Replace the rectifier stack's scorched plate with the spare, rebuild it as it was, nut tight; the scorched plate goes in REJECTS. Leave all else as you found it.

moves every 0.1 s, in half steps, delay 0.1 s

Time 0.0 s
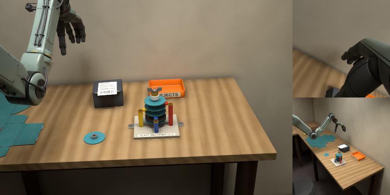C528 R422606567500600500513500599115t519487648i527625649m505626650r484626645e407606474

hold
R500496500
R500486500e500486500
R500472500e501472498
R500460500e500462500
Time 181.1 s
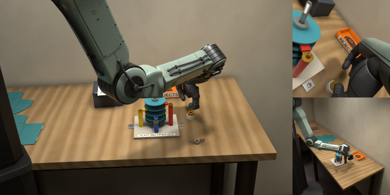C528 R536658526504600505461496592022t522527629i522585631m508552589r487548580e484589444

R508512502
hold
R496500498
hold
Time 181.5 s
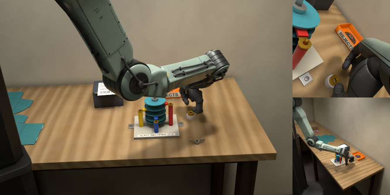C528 R537660526505600506461496592022t522527629i522585631m508552589r487548580e484588444

hold
R502502501
hold
hold
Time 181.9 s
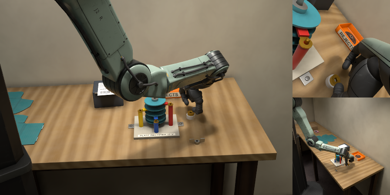C528 R537660526505600506461496592022t522527629i522585631m508552589r487548580e484588444

R500512500
R502526501
R500530500
R500526500
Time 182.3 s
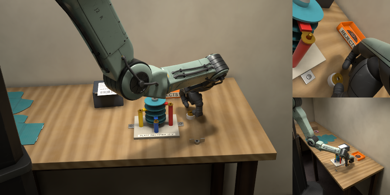C528 R537665526505600506461496592022t522527629i522585631m508552589r487548580e485588445

R500524500
R500522500
R500514500
hold
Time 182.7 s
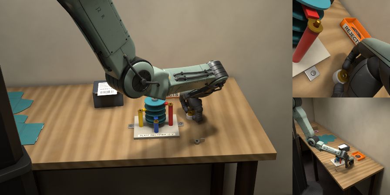C528 R537669526505600506461496592022t522527629i522585631m508552589r487548580e486587446

hold
Rt500502500i500498500
Rt500505500i501495500
Ri501495500
Ri501495500
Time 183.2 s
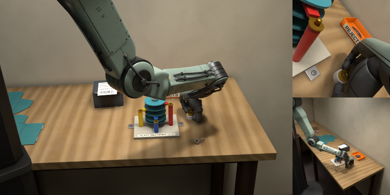C528 R537669526505600506461496592018t522530629i523582631m508552589r487548580e486587446

Rt500502500i500495500
Rt500502500i500495500
Rt500499499i500498499
Rt501505498i501494497m500500498r500501498
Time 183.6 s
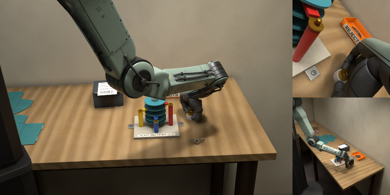C528 R537669526505600506461496592014t522532629i523577631m508552589r487548580e486587446

Rt501510496i502490495m500500496r500500496
Rt501512496i502489495
Rt501512496i502487495m500500496r500500497
Rt501513495m500500496r500500497
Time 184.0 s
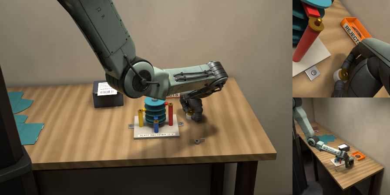C528 R537669526505600506461496592012t522533628i524577630m508552585r487548576e486587446

Rm500500496r500500497
Ri503486494m500500496r500500497
Rm500500496r500501497
R500496500
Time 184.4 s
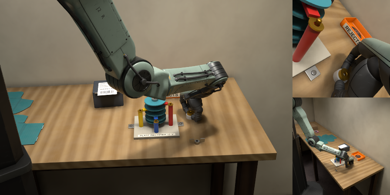C528 R537669526505600506461496592012t523534629i524577631m508552579r487549572e486587446

R498480499m500501497r500501497
R496460498
R483442493
R467430489m500501499r500501498
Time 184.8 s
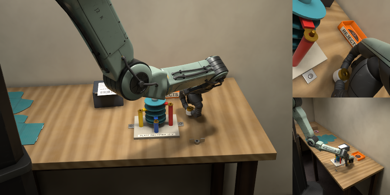C528 R536661526505600506462496592012t523534629i525577631m508553577r487550569e483589443

R458420486
R451414485
R448414483
R446416482
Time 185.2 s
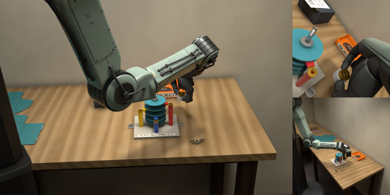C528 R527645523506600506462496592012t523534629i525577631m508554576r487551567e475592438

R441422479499500502500
R433430477
R425446475
R425468475
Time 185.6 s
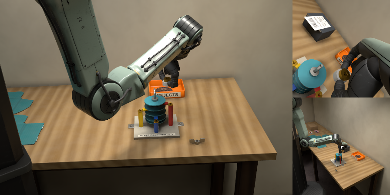C528 R511627517506600506462496592012t523534629i525577631m508554576r487551567e464595430

R450500484
R476522494
R494520499
hold
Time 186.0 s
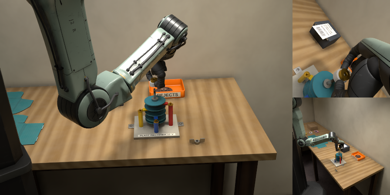C528 R503629515505600506462497592012t523534629i525577631m508554576r487551567e459595426

hold
R500500500
hold
R501504498501500498500
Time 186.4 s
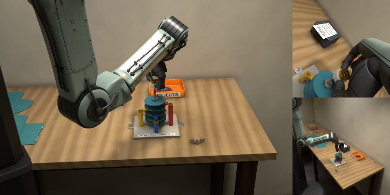C528 R504629515505600506462496592012t523534629i525577631m508554576r487551567e459595426

R500508496503500499500
R499514497503500499500
R500520500
R500526500
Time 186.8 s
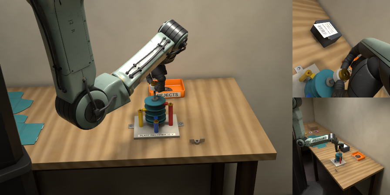C528 R504632514506600507462495592012t523534629i525577631m508554576r487551567e458595424

R500528500
R500518500
hold
hold
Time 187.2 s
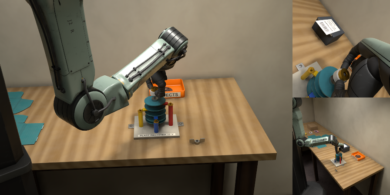C528 R504636514506600507462495592012t522534629i525577631m508554576r487551567e457595424

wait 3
R499498497
hold
hold
R498516499
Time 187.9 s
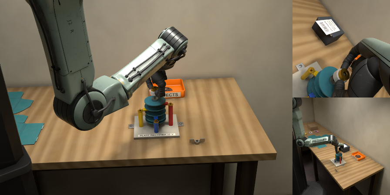C528 R504636514506600507462495592012t522534629i524577631m508554576r487551567e457595424

R498530499
R499522497
hold
Rt503512495i502486492r500501500
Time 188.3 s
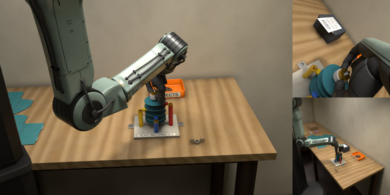C528 R504640514506600507462495592012t522534629i524577631m508554576r487551567e457595423

R498500499
Rt502509497i501489495
Rt500503499i500496499
R498502499t499500500i500500501r500499500
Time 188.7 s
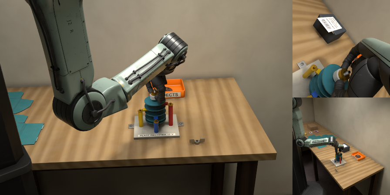C528 R504640514506600507462495592012t523534629i524577631m508554576r487552567e457595423

Rt499499500i500501500
hold
Rt500498499i500501499
R500500500t500496500i500503499
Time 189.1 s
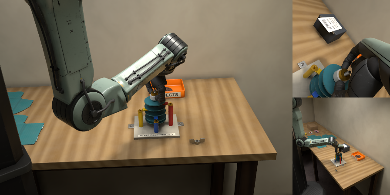C528 R503640514506600507462495592015t522533629i524579632m508554576r487551567e457595423

Rt501493500i500507499m500499504r500499504
Rt500495500i499506499m500500507r500499506
Rt500499500i499503500m500500507r500497508
R500494500i499500500m500501505r500499507
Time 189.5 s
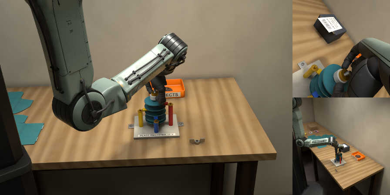C528 R503640514506600507462495592024t522526629i523585630m508553581r487550572e457595423

R500470500m500500504r500499506
R504446497t500502500i500498500m499499507r500500504
R517442486t500505500i500495500
R532454472498498504500m500499503
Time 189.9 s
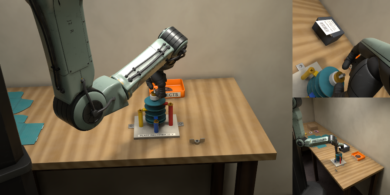C528 R504632514506600508462495592021t522528629i523584630m508553588r487548579e458595424

R549488456497496505500i500496500
R565522445497496505500t500502500
R566546443497496505500i500498500
R561558447498496504500t500499499i500498499
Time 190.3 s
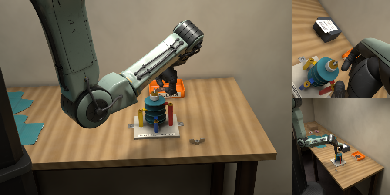C528 R516632503502600507459495591014t522533629i523579631m508552590r487548579e463595426

R557566451498498504500t501503498i501494498m500500498r500501498
R553572454496498503500t501500500i500499500m499500500r500501500
R550574455497498501500t500503499i500497499m500500499r500500499
R548574458497498501500t500500501i500503501m500500501r500500501
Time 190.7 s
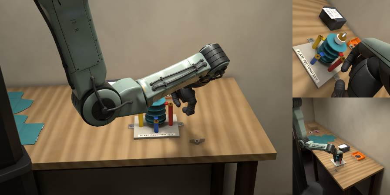C528 R528647492499600506457494590011t523534628i524576630m508552589r487549579e469594428

R545566461497498501500
R536556467497498501500r500500501
R520532481
hold
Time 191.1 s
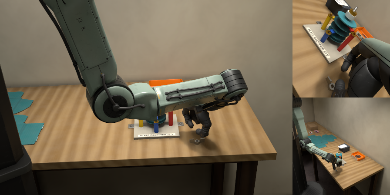C528 R537661484497600505456494590011t523535629i524578630m508552589r487549579e476593429

hold
hold
R500500500
hold
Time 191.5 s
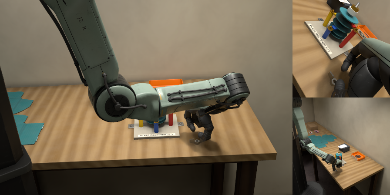C528 R537661484498600504456495590011t523535629i524578630m508552589r487549579e476593429

R502508501
R501522503500504500500
R501530503
R500528500500502500500
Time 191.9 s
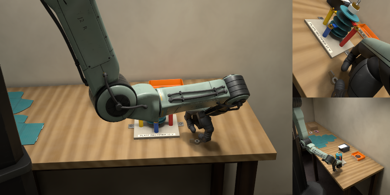C528 R537663484498600504457495590011t523535629i524578630m508552589r487549579e476593429

R500524500
R500524500
R500518500
R500508500
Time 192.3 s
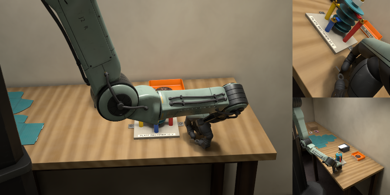C528 R537670484497600504458495591011t523535629i524578630m508552589r487549579e477593429

hold
Rt500501500i500499500
Rt499505500i500495500
hold
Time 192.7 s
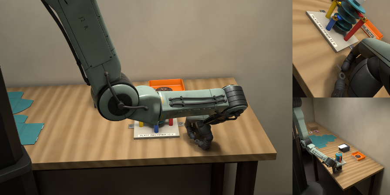C528 R537670484498600504458495591009t523536628i524577630m508552589r487549579e477593429

Ri500495500
Ri500495500
R500502500
Rt500497500i500499500
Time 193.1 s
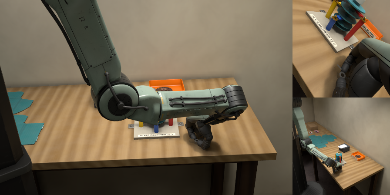C528 R537670484498600504458495591003t522539628i524572630m508552589r487549579e477593429

Rt501501499i501497498m500500499r500500499
Rt501506497i501494496m500500496r500500496
Rt502509496i502491495
Ri501493497m500500496r500500496
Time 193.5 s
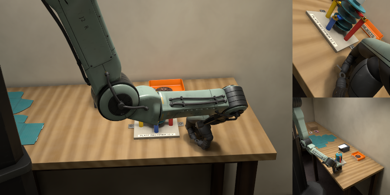C528 R537671484498600504458495591002t522540627i524570629m508552586r487549576e477593429

Rt501509497i501491497m500500496r500500497
Rm500500496r500500497
Rt501510497m500500496r500501497
Ri502490496m500500496r500501497
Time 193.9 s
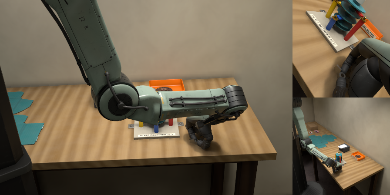C528 R537671484498600504458495591002t522540628i524570630m508552581r487549572e477593429

R500498500
R499482502m500500497r500501497
R498462504
R486448513500502500500m500501498r500501498
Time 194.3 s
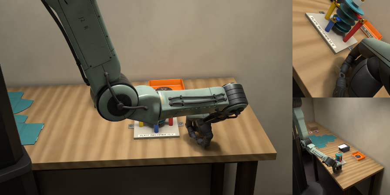C528 R537666485498600504458495591001t522540628i525569631m508552577r487550569e476593429

R473440524r500501498
R464430533500502500500
R459424537
R455424539502502501500
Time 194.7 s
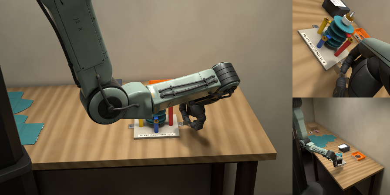C528 R531653490498600504460496591002t522540628i525569631m508553576r487551567e471594428

R454424541
R453426543501502503500
R450432545501504503500
R442440550
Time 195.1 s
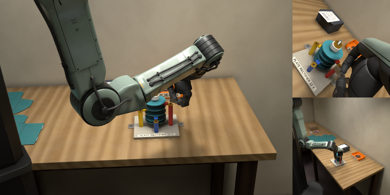C528 R519635501498600505462495592002t522540628i525569631m508553576r487551567e465595427

R440448554500504500500
R440466556500504500500
R442484550501504503500
R462508532
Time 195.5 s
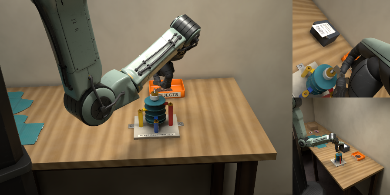C528 R506626513499600504465496593002t522540628i525569631m508553576r487551567e462595428

R485524515
R498520504
R500508500
hold
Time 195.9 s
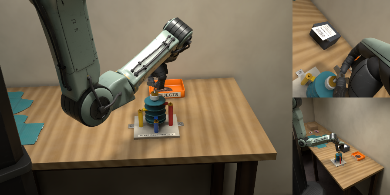C528 R504630515498600504465495593002t522540628i525569631m508553576r487551567e461595427

hold
R500504500506500501500
R503508499511500504500
R501512498
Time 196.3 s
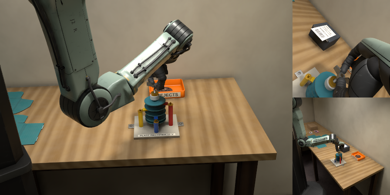C528 R504631515496600509465491593002t522540628i525569631m508553576r487551567e460595426

R501514498
R500518500
R500518500
R498510499
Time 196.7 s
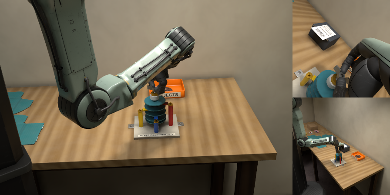C528 R504635515496599509465490593002t522540628i525569631m508553576r487551567e459595425

R500502500
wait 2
Rt501505498i500495497
Rt500501500i500499500
R500504500t500499500i500501500
Rt500499500
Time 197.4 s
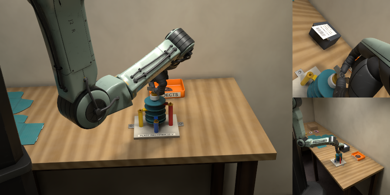C528 R504635515496599509465490593003t522539628i524570631m508553576r487551567e459595425

Rt500499500i500501500
Rt500499500i500501500
Rt501494501i500505500m500500501r500500501
Rt501493502i499508500m500499506r500498506
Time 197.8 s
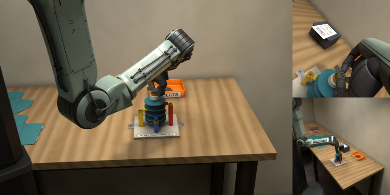C528 R504635515496599509465490593007t522537628i524572631m508553576r487551567e459595425

Rt501496500i499506499m500498509
Rt500501500i499502500m500499509r500499506
R499484497m500500507r500499507
R498456495498500499500r500499506
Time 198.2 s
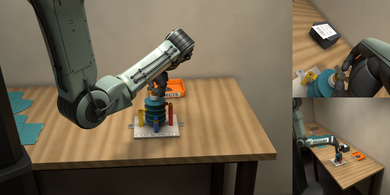C528 R503634514496599509465490593012t522534629i523578631m508552587r487549575e459595425

R496440482493498496500
R490440465485494494500m500501501r500500502
R489458466484494496500
R495482484490498497500
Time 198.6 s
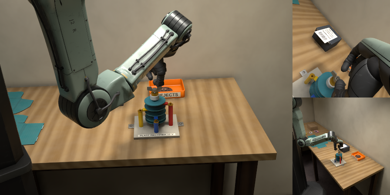C528 R502622508500600501462499592011t522535629i523578631m508553589r487548580e460595426

hold
R500500500
hold
Rt504502501i500504502m500500502
